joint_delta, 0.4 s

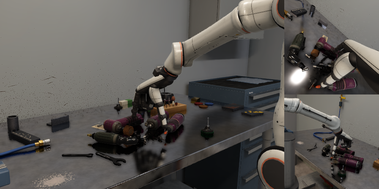R joints 83 -4 115 8 38 -37, 183 -529 60, 1 -2 -100, 38 -92 2, 99, tips 21 -16 175, 21 148 176, 9 62 106, -14 57 94, -30 55 85. Torso joints 387. Camera 586 364 347, -38 -90 -19, -92 39 1

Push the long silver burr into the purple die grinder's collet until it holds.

R443476523219462937501t500500500i500500501m500499499r500500500l500500500
